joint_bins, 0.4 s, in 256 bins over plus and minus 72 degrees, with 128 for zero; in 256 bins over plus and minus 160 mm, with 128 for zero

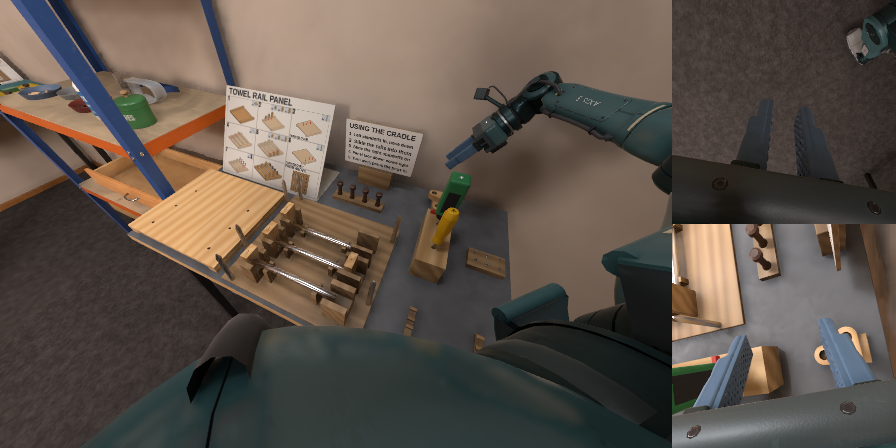R joints 96 73 -103 59 -49 77 -62, 503 -503 191, 28 52 -80, 71 -68 -20, 57. L joints 84 100 -85 128 -90 89 -18, 288 418 167, -1 1 -100, -71 -70 0, 20. Torso joints 361. Base. Head -20 48. Camera 104 -27 528, 63 -23 -74, -34 -94 0

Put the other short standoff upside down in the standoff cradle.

100 130 132 121 153 98 95 132 128 128 128 128 128 128 128 45 128 128 128 128 128 128
